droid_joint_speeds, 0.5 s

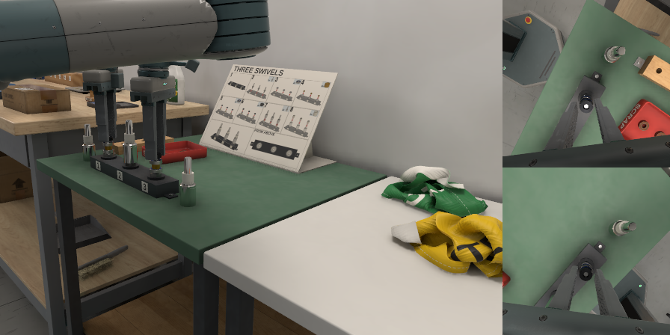R joints 100 36 -94 121 98 -88 -41, 496 -133 91, -1 0 -100, -81 -59 0, 34. L joints 100 30 -94 122 98 -86 43, 482 86 91, 0 0 -100, 75 66 0, 34. Torso joints 585. Base. Camera 47 -940 323, 65 71 -28, 74 -67 4

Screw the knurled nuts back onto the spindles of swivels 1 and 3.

[-0.07, 0.01, 0.09, 0.00, -0.03, -0.07, -2.13, 0.73, 0.10, -0.01, -0.12, 0.00, 0.04, 0.11, 2.12, 0.73, 0.001, 0.000, 0.000, 0.000]
